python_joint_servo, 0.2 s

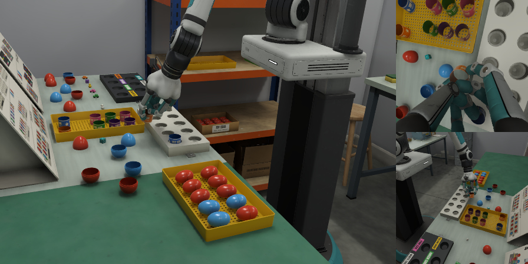R joints -24 33 119 -57 29 -63, 546 109 85, 31 -31 -90, -68 59 -44, 20, tips 0 29 98, 23 -7 148, 5 -12 115, -6 -11 115, -22 -7 148. Torso joints 714. Camera 815 1249 527, -32 -86 -39, -94 33 5
arm.servo_j([-0.426, 0.584, 2.084, -0.988, 0.510, -1.105])
arm.gripper.move(0.020)
arm.move_thumb(0.000, 0.029, 0.098)
arm.move_index(0.023, -0.007, 0.148)
arm.move_middle(0.005, -0.012, 0.115)
arm.move_ring(-0.006, -0.011, 0.115)
arm.move_little(-0.022, -0.007, 0.148)
torso.move(0.714)

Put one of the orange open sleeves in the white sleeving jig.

arm.servo_j([-0.520, 0.572, 2.141, -1.031, 0.555, -0.899])
arm.gripper.move(0.022)
arm.move_thumb(0.000, 0.028, 0.100)
arm.move_index(0.005, -0.005, 0.139)
arm.move_middle(-0.008, -0.013, 0.102)
arm.move_ring(0.008, -0.013, 0.103)
arm.move_little(-0.004, -0.006, 0.140)
